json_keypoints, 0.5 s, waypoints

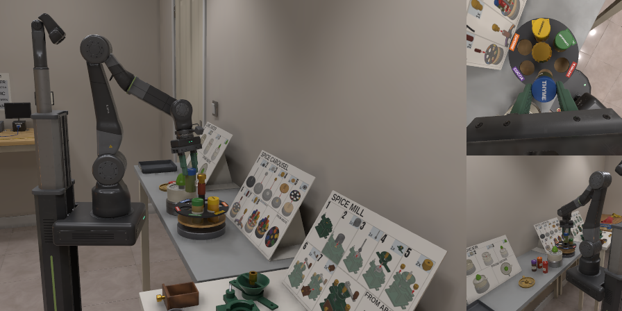R 366 -65 216, 15 -14 -98, -68 -74 0, 40. Camera 474 -1651 641, 3 97 -22, 100 -3 2
{"arm": {"points": [348.3, -47.6, 333.4, 386.7, -42.4, 215.9, 346.1, -86.8, 216.1]}}

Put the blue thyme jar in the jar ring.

{"arm": {"points": [348.1, -47.8, 276.4, 383.3, -46.6, 158.9, 349.0, -83.4, 159.0]}}
